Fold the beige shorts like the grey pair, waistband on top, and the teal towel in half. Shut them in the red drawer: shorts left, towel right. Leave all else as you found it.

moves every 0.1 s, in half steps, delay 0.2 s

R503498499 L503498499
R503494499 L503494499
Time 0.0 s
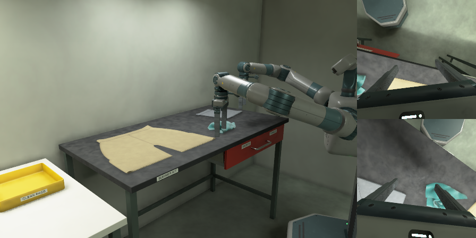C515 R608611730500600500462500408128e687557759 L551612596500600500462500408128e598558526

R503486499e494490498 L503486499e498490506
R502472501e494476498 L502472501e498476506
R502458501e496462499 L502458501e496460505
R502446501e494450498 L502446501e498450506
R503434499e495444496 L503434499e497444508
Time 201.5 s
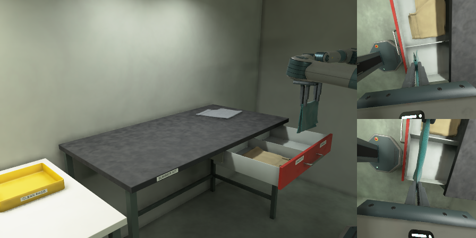C515 R717595695500600500430500571006e792528735 L683596662500600500430500571010e642531588

hold
hold
hold
hold
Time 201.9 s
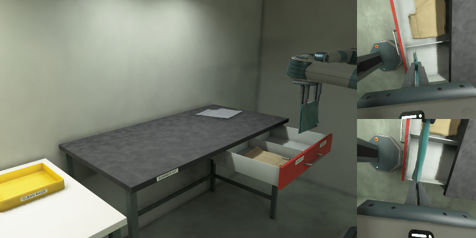C515 R717596695500600500430500571006e792528735 L683596662500600500430500571010e642531588

hold
hold
hold
hold
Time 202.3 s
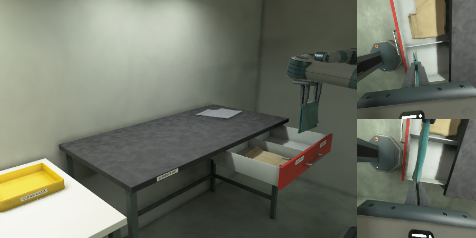C515 R717595695500600500430500571006e792528735 L683596662500600500430500571010e642531588

hold
hold
hold
hold
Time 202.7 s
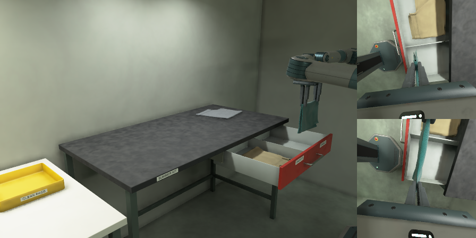C515 R717595695500600500430500571006e792528735 L683596662500600500430500571010e642531588

hold
hold
hold
hold
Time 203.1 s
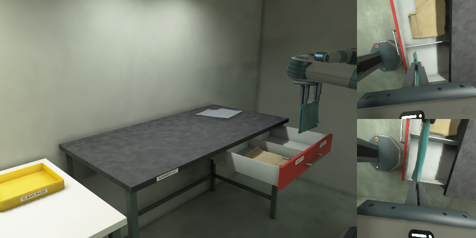C515 R717595695500600500430500571006e792528735 L683596662500600500430500571010e642531588

hold
hold
hold
hold
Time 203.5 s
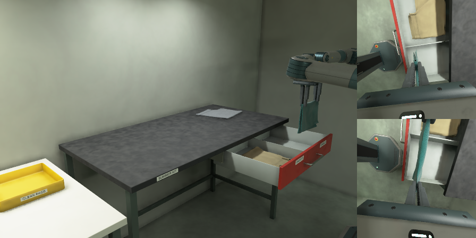C515 R717595695500600500430500571006e792528735 L683596662500600500430500571010e642531588

hold
hold
hold
hold
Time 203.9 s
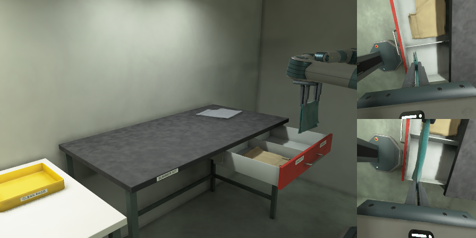C515 R717595695500600500430500571006e792528735 L683596662500600500430500571010e642531588

hold
hold
hold
R503510497 L503508497
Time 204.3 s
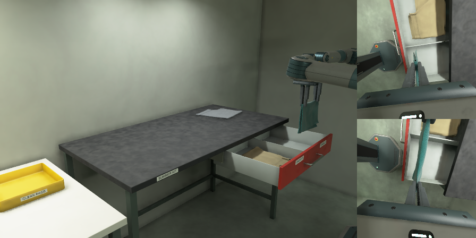C515 R717595695500600500430500571006e792528735 L683596662500600500430500571010e642531588

R506522496 L506520496
R508534496 L506534496
R508540496 L508542496
R506546496 L508546494
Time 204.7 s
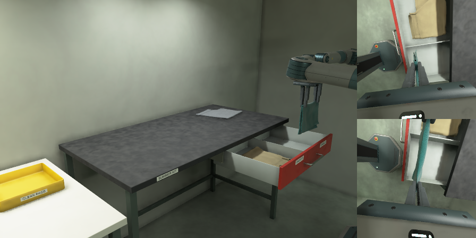C515 R718598694500600500430500571006e792529735 L684598662500600500430500571010e642532588

R506552496 L508552494
R508558494 L508556494
R508560494 L506560494
R506564494 L506566494
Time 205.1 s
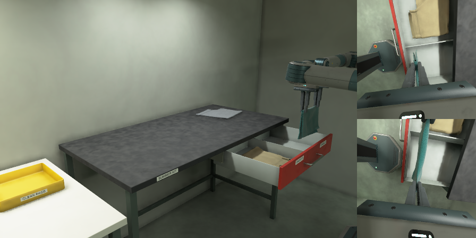C515 R718605694500600500430500571006e792534736 L684605661500600500430500571010e641537588

R506568496 L506568494
R506572494 L506572494e497540501
R505572493 L504572495
R501570496 L503570499
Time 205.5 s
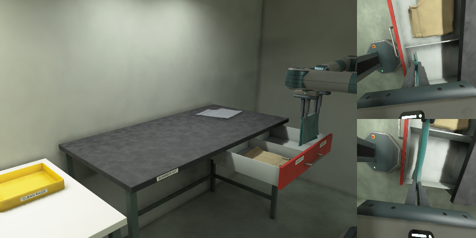C515 R719617694500600500430500571006e792540737 L685617661500600500430500571010e640544589

R497568503 L497568501
R486564514 L486562514
R476556525 L477556524
R467548533e485524495 L467548533
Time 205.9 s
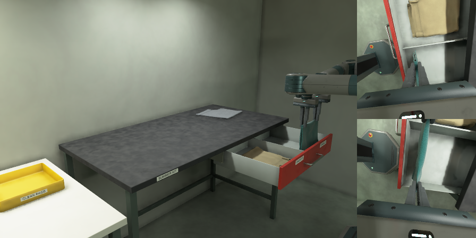C515 R719629693500600500430500571006e791548737 L685629661500600500430500571010e640550589

R464540536 L464540536
R464534536503500503500 L464534536503500503500
R464530534504500506500 L464530534504500506500e507516515
R470528532506500506500 L470530530506500506500e507512515
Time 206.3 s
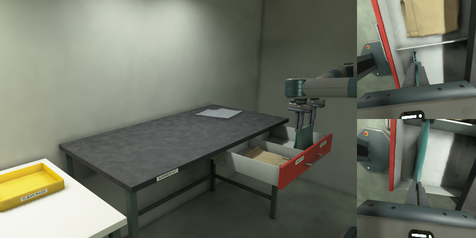C515 R714637699500600499430501571006e789552736 L680637666501600500430501571010e641556591

R473526529508500507500 L473528529508500507500
R477524524506500506500 L477524524508500507500
R480522520506500506500 L480520520506500506500
L487512512
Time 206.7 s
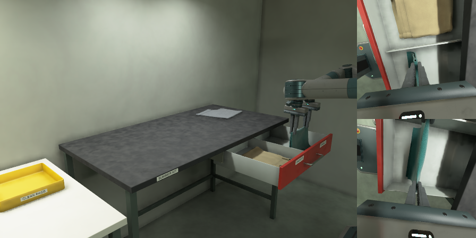C515 R709642704498600502430497571006e787555736 L675642671498600502430497571010e642558593

L494506506
R500500500
hold
hold
